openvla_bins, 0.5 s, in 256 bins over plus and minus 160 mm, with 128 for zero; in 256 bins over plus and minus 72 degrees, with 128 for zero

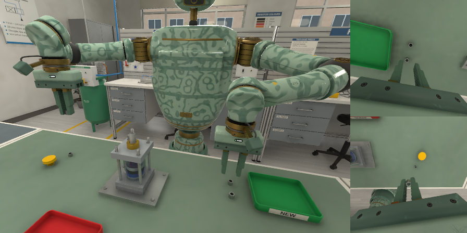R -335 -19 495, -3 93 37, -100 -3 1, 12. L 157 149 446, -3 93 36, -97 -11 22, 28. Base. Camera 351, 2 -93 -37

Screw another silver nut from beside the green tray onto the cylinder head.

128 128 128 128 128 128 0 132 131 129 128 128 128 66 128 128 128
